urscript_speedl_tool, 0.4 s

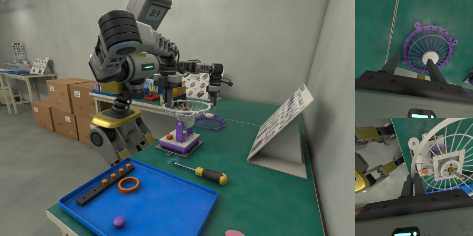R -35 195 748, 1 100 0, 86 -1 -51, 7. L 220 276 1046, 0 100 0, -38 0 -93, 70. Base. Camera 375, 1 33 94, 100 -3 0

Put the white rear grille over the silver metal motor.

speedl(in_tool([0.000, 0.000, -0.004, 0.00, 0.00, 0.00]), a=5) # right
rq_move(203) # right
speedl(in_tool([0.000, 0.000, 0.000, 0.00, 0.00, 0.00]), a=5) # left
rq_move(93) # left
set_base([0.000, 0.000, 0.000])
